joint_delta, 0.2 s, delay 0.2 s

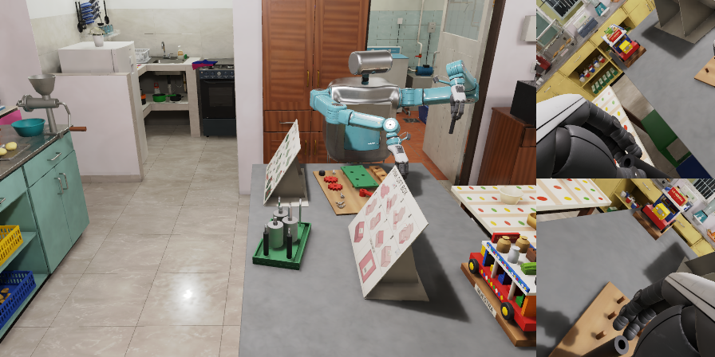R joints 100 -3 -94 55 62 -65 59, 651 52 92, -1 0 -100, 99 11 -1, 29, tips 15 25 124, 24 69 125, 7 69 125. L joints 119 66 -72 109 84 -95 42, 486 326 315, -1 0 -100, -100 0 1, 9, tips 15 -35 125, 24 -59 125, 7 -59 126. Torso joints 264. Base. Camera 2365 -547 854, -91 1 -41, 1 100 -1

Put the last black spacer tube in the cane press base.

R499500500501499501501492t500504500i500496500m500495500 L500500500500500500500491t501489497i499504499m500506498 B500500500
